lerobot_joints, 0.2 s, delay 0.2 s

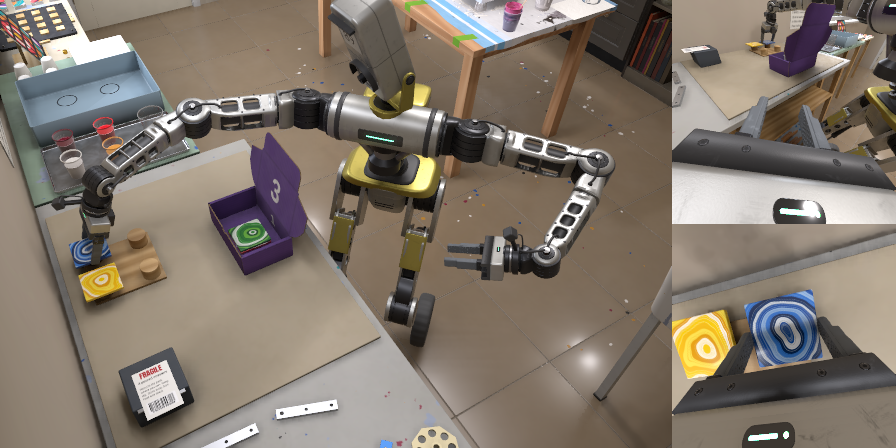R joints 100 62 -115 43 -84 62 24, 523 -651 62, 28 -25 -93, -68 -74 0, 89. L joints 97 91 -110 110 -12 66 -109, 348 241 160, 5 -98 -20, -98 -1 -19, 44. Torso joints 315. Base. Camera 1274 259 1196, -66 -21 -72, -31 95 0
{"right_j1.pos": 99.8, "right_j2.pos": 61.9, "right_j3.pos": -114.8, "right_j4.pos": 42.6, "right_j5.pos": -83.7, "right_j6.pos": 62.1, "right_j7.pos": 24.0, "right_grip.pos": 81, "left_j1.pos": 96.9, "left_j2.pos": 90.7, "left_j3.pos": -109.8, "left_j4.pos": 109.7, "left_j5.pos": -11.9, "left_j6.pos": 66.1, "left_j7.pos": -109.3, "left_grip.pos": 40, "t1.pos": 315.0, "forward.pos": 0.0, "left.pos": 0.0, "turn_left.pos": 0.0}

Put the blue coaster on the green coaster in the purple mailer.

{"right_j1.pos": 105.2, "right_j2.pos": 63.3, "right_j3.pos": -114.6, "right_j4.pos": 45.0, "right_j5.pos": -86.3, "right_j6.pos": 66.7, "right_j7.pos": 24.6, "right_grip.pos": 73, "left_j1.pos": 96.9, "left_j2.pos": 90.7, "left_j3.pos": -109.8, "left_j4.pos": 109.7, "left_j5.pos": -11.9, "left_j6.pos": 66.1, "left_j7.pos": -109.4, "left_grip.pos": 40, "t1.pos": 315.1, "forward.pos": 0.0, "left.pos": 0.0, "turn_left.pos": 0.0}
